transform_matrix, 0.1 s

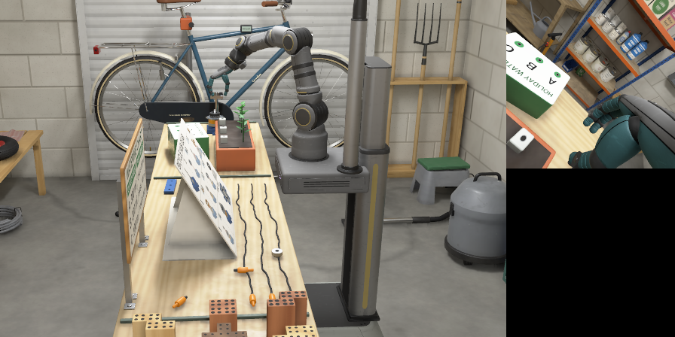R 388 -298 204, 0 -1 -100, 100 -4 0, 37, tips 13 14 104, 20 64 105, 5 64 106. Base. Camera 387 2122 766, -5 -94 -34, -100 6 0
matrix: 0.037 0.999 0.002 0.388 0.999 -0.037 -0.006 -0.298 -0.006 0.002 -1.000 0.204; gripper: 0.037; thumb: 0.013 0.014 0.104; index: 0.020 0.064 0.105; middle: 0.005 0.064 0.106
base: 0.000 0.000 0.000

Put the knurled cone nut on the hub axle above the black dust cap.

matrix: -0.299 0.954 -0.005 0.382 0.954 0.299 0.002 -0.225 0.004 -0.004 -1.000 0.202
